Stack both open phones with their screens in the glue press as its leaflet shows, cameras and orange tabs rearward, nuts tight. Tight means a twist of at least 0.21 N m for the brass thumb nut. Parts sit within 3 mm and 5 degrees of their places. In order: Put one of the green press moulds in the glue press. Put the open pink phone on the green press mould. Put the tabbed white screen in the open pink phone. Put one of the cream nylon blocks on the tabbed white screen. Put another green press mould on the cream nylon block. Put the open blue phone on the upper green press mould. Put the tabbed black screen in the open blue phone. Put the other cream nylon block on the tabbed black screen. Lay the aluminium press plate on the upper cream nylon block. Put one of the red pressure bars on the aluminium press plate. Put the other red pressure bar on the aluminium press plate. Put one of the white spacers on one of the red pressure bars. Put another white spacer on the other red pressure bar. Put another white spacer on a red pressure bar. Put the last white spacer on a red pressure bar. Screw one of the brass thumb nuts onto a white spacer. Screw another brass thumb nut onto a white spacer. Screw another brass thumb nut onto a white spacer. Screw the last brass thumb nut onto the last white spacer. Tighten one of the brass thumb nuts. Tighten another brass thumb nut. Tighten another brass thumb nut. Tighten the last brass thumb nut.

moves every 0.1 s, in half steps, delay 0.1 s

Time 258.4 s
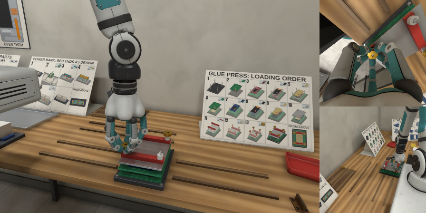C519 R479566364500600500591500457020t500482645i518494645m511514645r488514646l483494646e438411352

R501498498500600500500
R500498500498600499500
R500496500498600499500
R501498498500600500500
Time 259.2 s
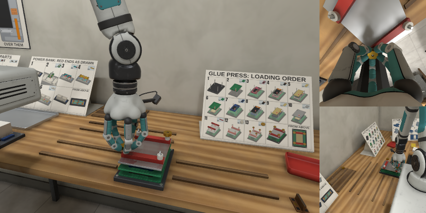C519 R479566364499600500460500408020t500482645i518494645m511515645r488514646l482494646e438411352

R501498498498586499500m500500499r499500500l499500500
R498498499498544499500t500499500i501500500m500500499
Rt500499500m500501500r500500499l500499499
Rt500499500i502500500m500501500r500501499
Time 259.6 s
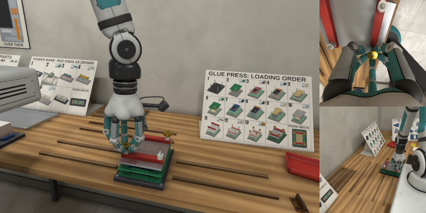C519 R479566364500600500416500446024t500480646i519493646m512516646r487516647l480495647e438411352

R500500500500500500500t500498500i503500499m501502500r499502499l499498499
R500490500i502500499r499501499
R499468502t500497500i502499500m502502500r498502500l497498499
R495458513500488500500t500498500l498499500
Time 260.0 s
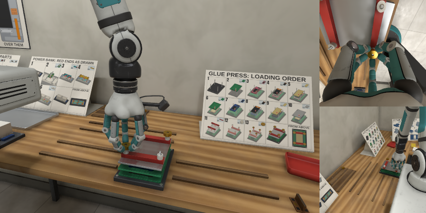C519 R479565364500600500416499446028t500478646i522493645m513518646r486517645l479493645e437411352

R484470542500458500500t500498500i502499501m502503500r499503501l497499501
R480486569500430500500t500498501i502499501m502503501r499503501
R479496578502410501500t500498501i503500501l498500501
R479498578502398501500t500498501i502500501
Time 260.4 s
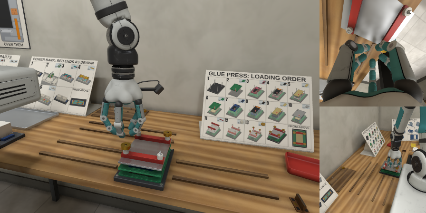C519 R476559375500600499443500418034t500475646i523492646m515520646r485520646l476492646e430408354

R479500578502394501500r500501500
R478500580502394501500t500499500
R476500579502394501500
R479500578502394501500
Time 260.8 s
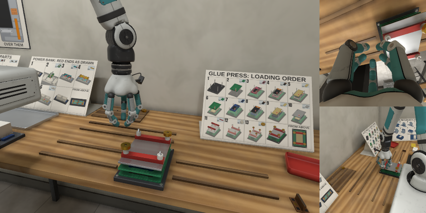C519 R471559392500600499520499402036t500474647i525492647m515521647r484521646l475492646e428409361

R479502578502396501500
R479504578502396501500
R477506577502396501500
R479506578502394501500
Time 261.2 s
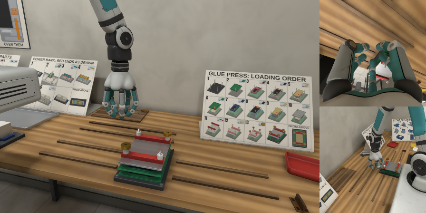C519 R466560410500600499585500447037t500473646i525492647m515521647r484521646l475492646e427411370

R480508577502394501500
R478508575502396501500
R478508575502396501500
R478510575502394501500
